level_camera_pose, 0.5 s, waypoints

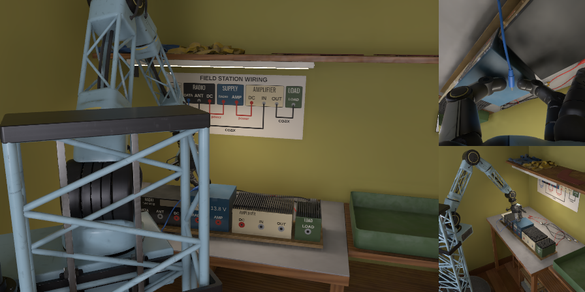R -67 490 1369, 24 95 20, -53 -4 85, 18, tips 0 -22 158, 30 125 157, 0 19 160, -30 123 159. Base. Camera 636, 0 24 97, 100 -1 0
R483622592524595520447496585018t500500500i500500500m500500500r500500500 B500500500

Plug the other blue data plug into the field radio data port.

R481622591524595520447496585017t500502500i500499501m500498500r500503497
